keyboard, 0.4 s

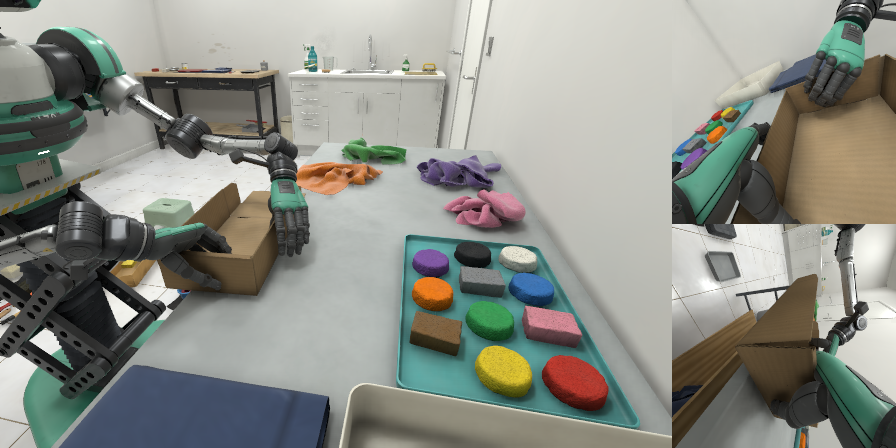R -214 378 505, 68 73 -6, 13 -4 99, 9, tips 17 32 125, 21 56 124, 5 56 125, -12 58 122, -27 56 109. L -128 390 645, -12 97 -23, -35 18 92, 96, tips 15 28 114, 21 -120 115, 4 -120 117, -12 -121 113, -28 -116 93. Base. Camera 1228, 0 47 88, 100 0 0

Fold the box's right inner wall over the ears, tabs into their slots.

R> r1 x8 L> d2 w1 q1 j1
